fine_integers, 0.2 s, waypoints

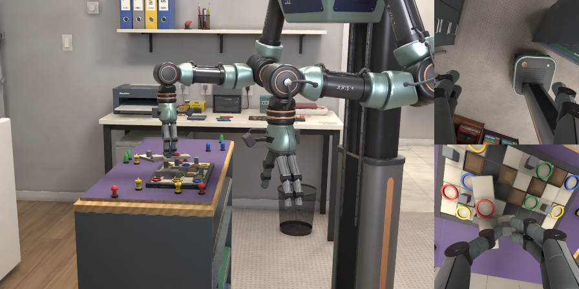R 411 -292 95, 0 7 -100, 1 100 7, 9, tips 0 -13 145, 12 12 147, -12 12 146. L 301 300 128, 0 0 -100, 0 -100 0, 126, tips 0 75 145, 12 -74 147, -12 -74 147. Base. Camera 748 1300 464, -29 -93 -21, -96 30 1
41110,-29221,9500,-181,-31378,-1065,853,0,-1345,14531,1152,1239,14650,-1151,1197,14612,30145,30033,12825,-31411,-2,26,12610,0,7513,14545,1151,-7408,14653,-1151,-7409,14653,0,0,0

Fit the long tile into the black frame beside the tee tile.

37292,-29481,8841,-5123,-31038,-1033,0,0,-746,14331,1151,932,14543,-1152,858,14538,30183,30042,12805,-31407,-5,18,12610,0,7516,14543,1152,-7410,14652,-1151,-7410,14652,-1,-8,2
